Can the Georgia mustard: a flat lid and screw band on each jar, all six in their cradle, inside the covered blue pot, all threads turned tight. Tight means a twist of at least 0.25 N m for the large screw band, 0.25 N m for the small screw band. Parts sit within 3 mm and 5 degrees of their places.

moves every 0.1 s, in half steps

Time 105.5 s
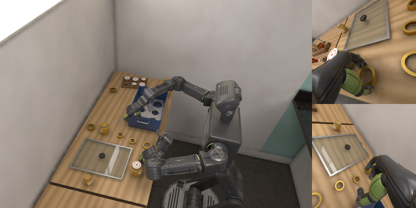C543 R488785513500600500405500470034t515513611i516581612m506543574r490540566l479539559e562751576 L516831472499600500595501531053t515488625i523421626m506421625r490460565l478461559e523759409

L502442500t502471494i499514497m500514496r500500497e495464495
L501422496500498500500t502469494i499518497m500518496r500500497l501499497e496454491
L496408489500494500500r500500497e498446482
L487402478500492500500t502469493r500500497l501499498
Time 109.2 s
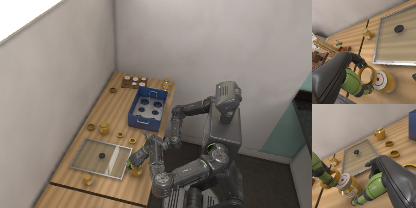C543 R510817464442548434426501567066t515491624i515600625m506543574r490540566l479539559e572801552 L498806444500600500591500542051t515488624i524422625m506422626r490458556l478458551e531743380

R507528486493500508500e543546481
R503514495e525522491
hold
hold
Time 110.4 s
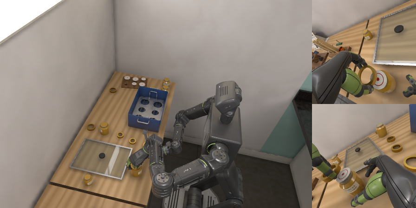C543 R511821462440544433426500567088t515489623i523605625m505579624r490540566l479539559e578807549 L498806445500600500591500542051t515488624i524422625m506422626r490458556l478458551e531743380

Rt500499500m501540508
Rm501518500
hold
Rt500504501i500495501m500497499
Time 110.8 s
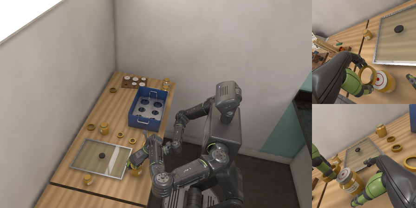C543 R511821462440544433426500567096t515488623i524605624m506606626r490540566l479539559e578807549 L498806445500600500591500542051t515488624i524422625m506422626r490458556l478458551e531743380

R496506493t500506501m500496499
R488514484i500495500m500496499
R480520472498500500500t500505501i500499500m500499500
R472522465t500501500m500498500e485502460
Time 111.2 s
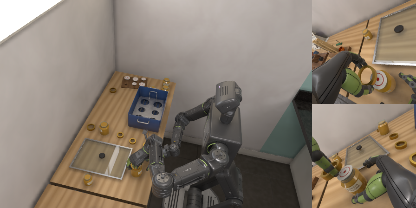C543 R507825457440543433426501567090t515495624i523600625m506601625r490540566l479539559e577808545 L498806445500600500591500542051t515488624i524422625m506422626r490458556l478458551e531743380

R472518463e481498459
R472510467500500502500t500499500i500499500
R478504476
R486502485
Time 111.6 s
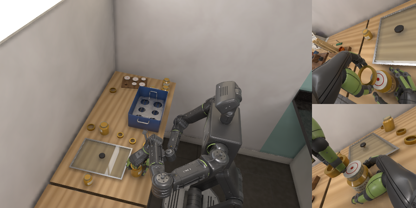C543 R501828451440543433426500567090t515494624i523599625m506600625r490540566l479539559e574807537 L498806444500600500591500542051t515488624i524422625m506422626r490458556l478458551e531743380

R494500493
hold
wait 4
R503498503
hold
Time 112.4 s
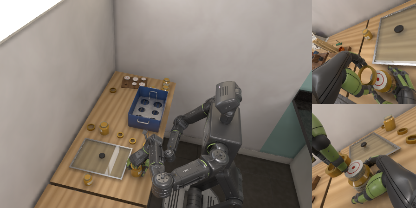C543 R500828450440543433426500567090t515494625i523599625m506600625r490540566l479539559e574807536 L498806445500600500591500542051t515488624i524422625m506422626r490458556l478458551e531743381

hold
hold
Rt500511500i500488500m500487500
hold
Rt500510500i500489500m500488500
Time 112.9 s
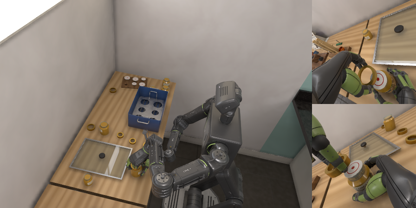C543 R500828450440543433426500567072t515503625i523589626m506590625r490540566l479539559e574807536 L498806445500600500591500542051t515488624i524422625m506422626r490458556l478458551e531743380

Rt500509499i500489500m500488500
Rt500511500i500488500m500496501
Rt500503500i500499500m500499500
Rt501516500i500496500m500495499r500500498l500501499
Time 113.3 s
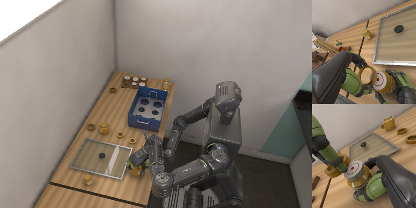C543 R500828450440543433426500567064t515506624i524584626m506585626r490540566l479539559e574807536 L498806445500600500591500542051t515488624i524422625m506422626r490458556l478458551e531743380

Rt502528497i499490499m500488497r500500497l501500497
Rt502531496i499486499m500486497
Rt502531495i499484498m500484497r500500497l501501497
Rt502531495r500500497l501500497
Rl500500498
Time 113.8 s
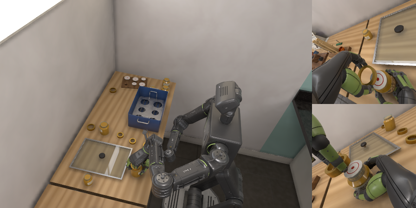C543 R500828450440543433426500567061t515508625i524584625m507585625r490540561l479540555e574807536 L498806445500600500591500542051t515488624i524422625m506422626r490458556l478458551e531743380

Rr500501497l500500498 L503498503
L506498511
L508500519
Rm499484497r500501498l500501498 L509502525
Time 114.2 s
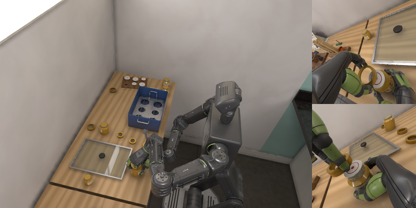C543 R500828450440543433426500567061t515508625i524584625m507585625r490541559l479540553e574807536 L498806446500600500591500542051t515488624i524422625m506422626r490458556l478458551e530743382

L507502525
L499504515504500491500e497498505
Rr500501498l500501499 L493508504510500479500i497517497r500499500e505498493
L491510498511498477500
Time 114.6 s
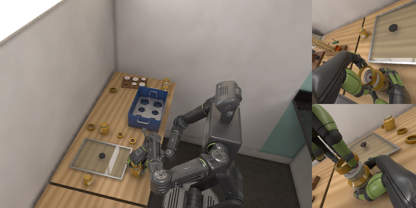C543 R500828450440543433426500567061t515508625i524584625m506585625r490542557l478541551e574807536 L498808450507600504590492542051t515488624i524422625m506422626r490457556l478458551e529743384

L496512499511500477500
L498508500507500486500
L502508502
L510504506
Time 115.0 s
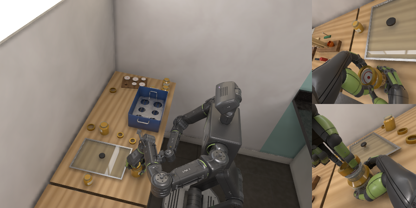C543 R500828450440543433426500567061t515508625i524584625m506584625r490543556l478541551e573808536 L497810449518598509589480542051t515488624i523422625m506423626r490457556l478458551e530745382

L514500507498500502500
L513500505496500509500
L510502506491500516500
L509504504490500521500
